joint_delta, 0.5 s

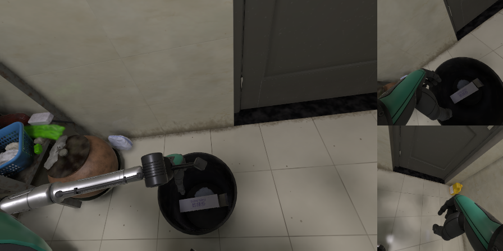R joints 64 115 -24 144 92 -66 54, 434 -300 761, -18 1 -98, 97 -14 -18, 14, tips 15 26 124, 15 67 125, 6 44 74, -10 40 66, -22 39 60. L joints 23 62 -41 124 17 -71 84, 409 246 414, -24 -13 -96, -86 -43 27, 74, tips 15 -2 124, 21 -91 125, 3 -91 125, -13 -92 122, -28 -93 108. Torso joints 26. Base. Head 25 30. Camera 281 39 1004, 45 37 -81, 38 -90 -20

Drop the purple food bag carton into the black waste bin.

done
